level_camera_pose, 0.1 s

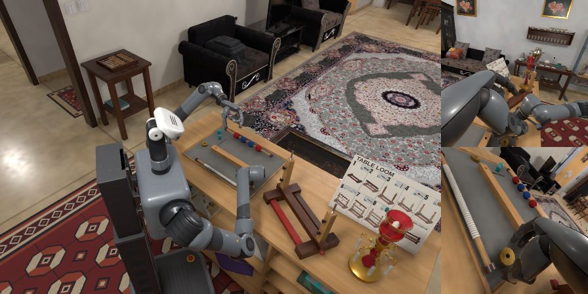R 190 1173 1033, 0 100 0, 16 0 99, 54, tips 17 12 124, 27 82 125, 6 82 125, -13 40 67. L 79 841 1103, 1 66 -75, -97 18 14, 35, tips 17 -11 123, 27 -81 125, 6 -43 75, -13 -40 67. Base. Camera 1223, 1 66 75, 100 -2 0
R548793508500600500516500599054t500500500i500500500m500500500r500500500 L520710526501566425403518514035t500500500i500500500m500500500r500500500 B500500500

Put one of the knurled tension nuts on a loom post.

R548798509500600501516499599047t500506500i500495500m500494500 Li501500500r500500499
